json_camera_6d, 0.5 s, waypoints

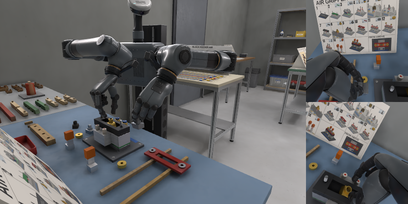R -161 36 702, 15 97 19, -74 24 -63, 11, tips 17 27 123, 25 65 125, 6 44 67, -13 41 60. L -44 48 606, -36 78 51, 33 -40 85, 0, tips 15 -37 123, 24 -55 125, 6 -45 63, -14 -43 56. Base. Camera 375, 0 -95 -30
{"right": {"position": [-0.161, 0.036, 0.702], "rotation": [0.659, 0.042, -0.751, -0.737, 0.237, -0.634], "gripper": 0.011, "thumb": [0.017, 0.027, 0.123], "index": [0.025, 0.065, 0.125], "middle": [0.006, 0.044, 0.067], "ring": [-0.013, 0.041, 0.060]}, "left": {"position": [-0.044, 0.048, 0.606], "rotation": [-0.874, -0.471, 0.114, 0.328, -0.403, 0.854], "gripper": 0.000, "thumb": [0.015, -0.037, 0.123], "index": [0.024, -0.055, 0.125], "middle": [0.006, -0.045, 0.063], "ring": [-0.014, -0.043, 0.056]}, "base": [0.000, 0.000, 0.000]}

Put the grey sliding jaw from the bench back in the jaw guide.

{"right": {"position": [-0.223, 0.020, 0.750], "rotation": [0.580, -0.118, -0.806, -0.758, 0.285, -0.587], "gripper": 0.012, "thumb": [0.017, 0.027, 0.123], "index": [0.025, 0.066, 0.125], "middle": [0.006, 0.043, 0.074], "ring": [-0.013, 0.041, 0.066]}, "left": {"position": [-0.044, 0.048, 0.606], "rotation": [-0.875, -0.471, 0.114, 0.328, -0.403, 0.854], "gripper": 0.000, "thumb": [0.021, -0.054, 0.116], "index": [0.022, -0.037, 0.117], "middle": [0.006, -0.045, 0.064], "ring": [-0.013, -0.043, 0.057]}, "base": [0.000, 0.000, 0.000]}
